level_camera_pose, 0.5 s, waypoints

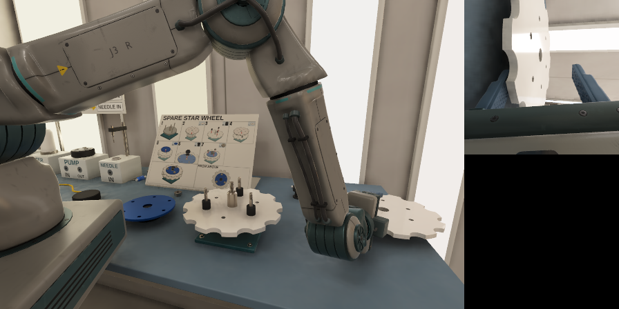R 318 257 478, 71 21 67, 15 -98 15, 78. Base. Camera 1172, -1 23 97, 100 2 0
R579564370571521567515402515078 B500500500

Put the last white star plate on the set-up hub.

R579564369571521567515402515020
